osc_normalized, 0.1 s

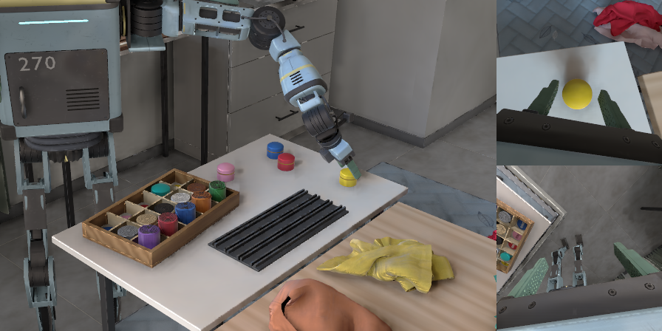R 385 -197 371, 0 0 -100, 0 -100 0, 110. L 293 785 49, -12 56 -82, 98 20 0, 67. Base. Camera 2035 0 1025, -86 24 -46, 25 97 3

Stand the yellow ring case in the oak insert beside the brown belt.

[0.000, 0.000, 0.000, 0.000, 0.000, 0.000, -1.00, -0.002, -0.001, -0.011, 0.000, 0.000, 0.000, -0.21, 0.000, 0.000, 0.000]
